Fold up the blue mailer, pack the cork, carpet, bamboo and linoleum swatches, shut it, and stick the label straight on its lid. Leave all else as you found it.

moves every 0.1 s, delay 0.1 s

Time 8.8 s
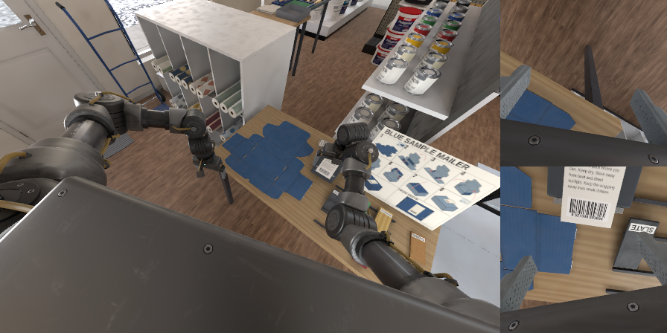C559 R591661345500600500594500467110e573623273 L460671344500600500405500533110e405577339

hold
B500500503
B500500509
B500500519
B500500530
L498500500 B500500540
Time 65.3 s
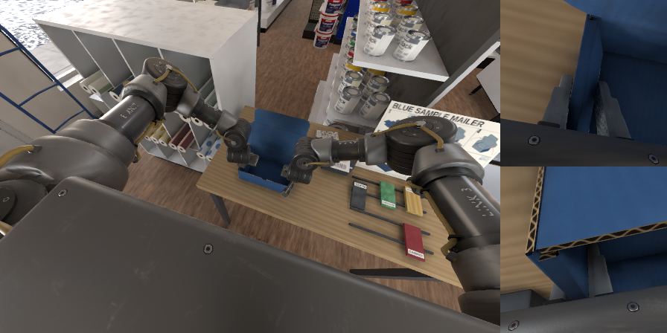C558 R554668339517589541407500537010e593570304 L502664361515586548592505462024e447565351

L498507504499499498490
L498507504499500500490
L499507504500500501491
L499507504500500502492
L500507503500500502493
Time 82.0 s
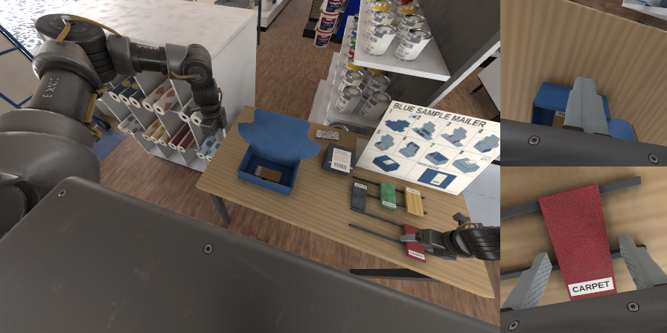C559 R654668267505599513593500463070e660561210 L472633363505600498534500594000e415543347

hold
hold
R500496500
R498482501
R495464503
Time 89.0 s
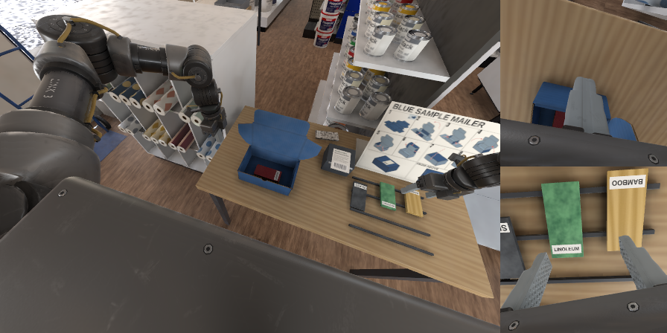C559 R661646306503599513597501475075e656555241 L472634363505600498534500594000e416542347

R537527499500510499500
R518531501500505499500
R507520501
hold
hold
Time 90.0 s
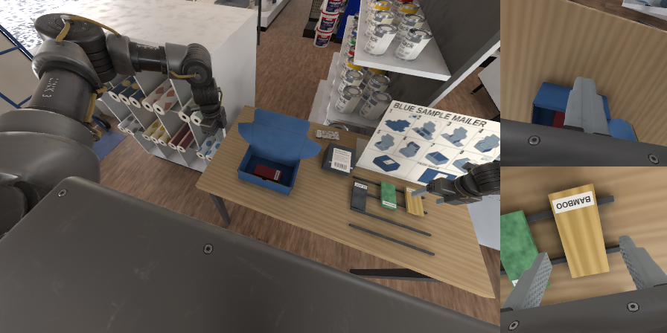C559 R674655305506599513593500462075e655560243 L472633363505600498534501594000e415542347

R499525502
R500521503
R500517502
R500514501501500500465
R500509501
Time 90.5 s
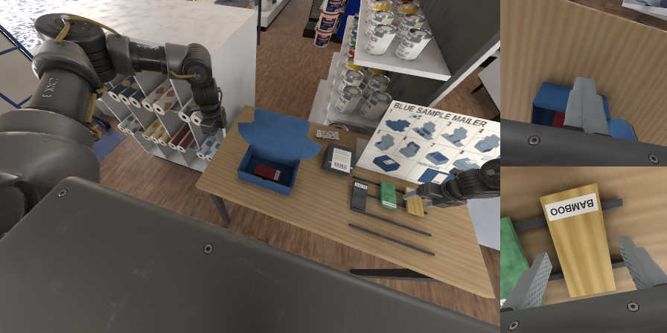C559 R674666306505599512593500463075e653566247 L472633363505600498534501594000e415542347

hold
hold
hold
hold
R499497500
R498481500
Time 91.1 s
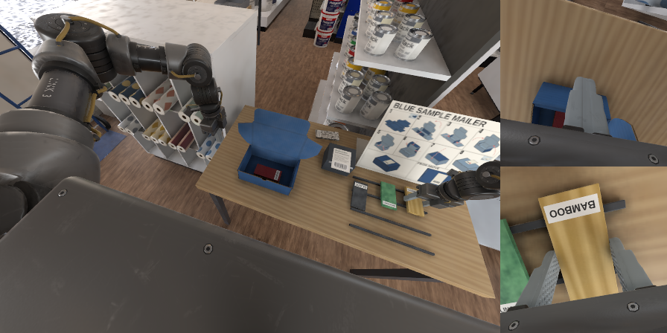C559 R674668306505599513593500462055e652568247 L472633363505600498534501594000e415542347

R493463501
R479449502500498500500e509468487
R462447502499495500500e507469489
R444460504499488500500e504480495
R433481505499482501500e500493503
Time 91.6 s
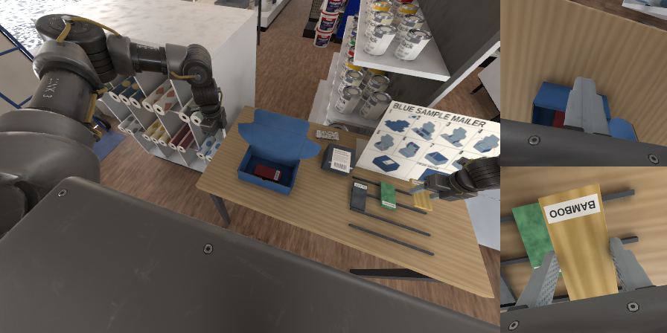C559 R664648307506599514594499467055e656558242 L472634363504600498534501594000e415543347

R426495506499478501500e496498513 Le500499500
R424499507499476501500e493499519
R423500507500476501500e489502527
R423501505500476501500e486503532
R422499506500476500500
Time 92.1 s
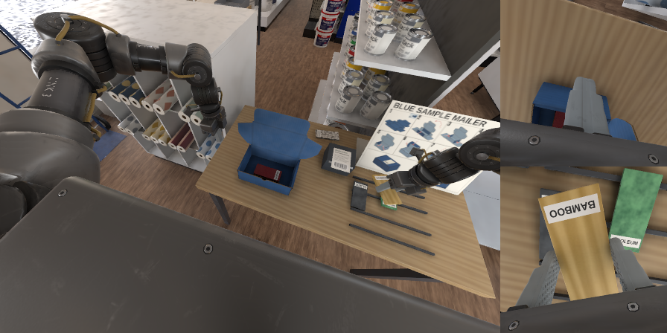C559 R628645311500599514600500504055e653556249 L472633363504600498534501594000e415542347

R423500506500476500500
R424500507500476501500
R426501508499476501500
R425500512499476500500e460502551
R426500516500475500500e454500551
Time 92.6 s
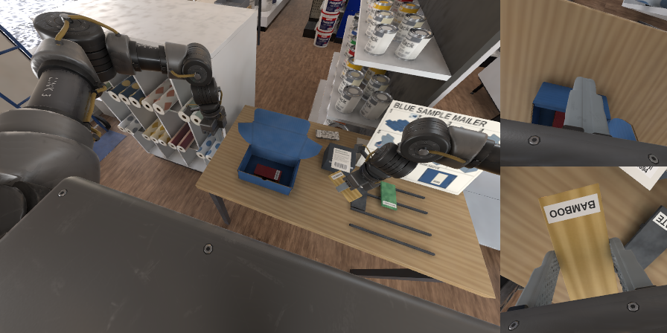C559 R590645315494599512590500544055e642558269 L472633363504600498534500594000e415542347

R427500521500475500500
R428501525500475500500
R429501528500475500500
R430501529500474501500
R432501529501475501500e434498533
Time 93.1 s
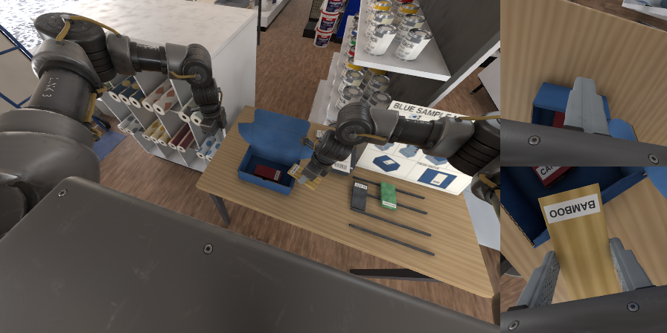C559 R554646327490599508562500578055e616559293 L472633363504600498534501594000e416542347

R434502529501477500500e433495527
R443503529501485500500
R454504527501492500500
R474503517
R490501507
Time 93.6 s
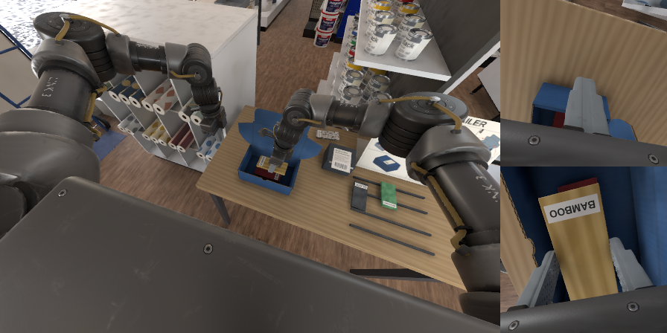C559 R526647341488599505537500593055e585559306 L473633363505600498534500594000e416542347

hold
R502500500500500501500
hold
R500500500
R500508500
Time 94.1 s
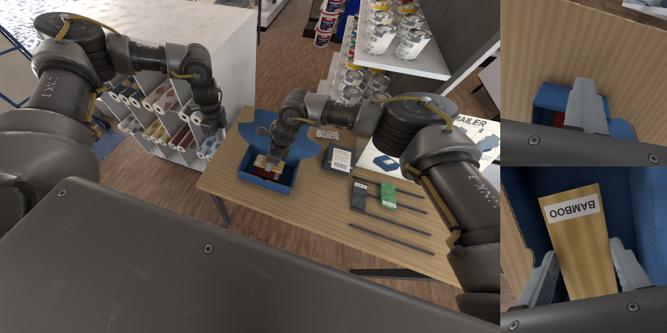C559 R525647342487599505537500593055e581559307 L472633363505600498534500594000e415542347

R501523501
R502534501
R501537501
R500531500
R500524499
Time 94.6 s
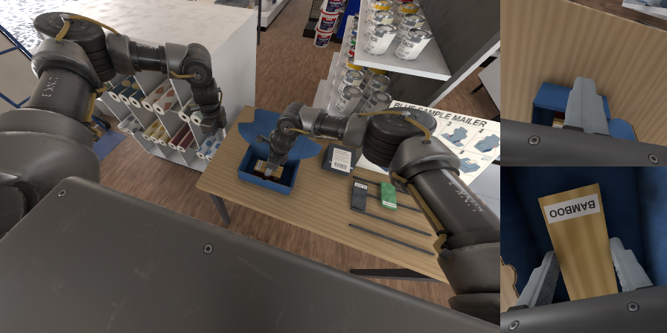C559 R525661343487599505537501593055e579567306 L472633363505600498534501594000e415542347

R500514500501500500517
hold
hold
hold
R502490498
